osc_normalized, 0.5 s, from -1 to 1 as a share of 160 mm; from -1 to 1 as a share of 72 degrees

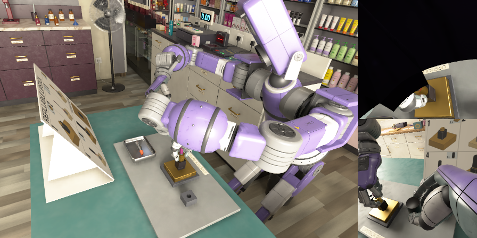R 472 -163 154, -13 70 -71, 98 18 0, 18, tips 14 30 124, 24 63 125, 6 63 125, -10 43 56. L 496 13 90, 0 0 -100, 93 38 0, 22, tips 15 -28 123, 24 -64 125, 7 -65 125, -10 -41 59. Base. Camera 802 490 566, -44 -73 -52, -88 47 8

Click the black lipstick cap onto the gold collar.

[0.000, 0.000, 0.000, 0.000, 0.000, 0.000, 0.94, 0.006, -0.006, 0.000, 0.000, 0.000, 0.000, -0.002, 0.009, 0.004, 0.000, 0.000, 0.000, 0.000, 0.000, 0.000, 0.002, -0.005, 0.694, 0.50, -0.001, 0.005, 0.007, 0.000, -0.013, 0.000, -0.006, -0.011, 0.000, 0.000, 0.001, 0.042, 0.000, 0.000, 0.000]
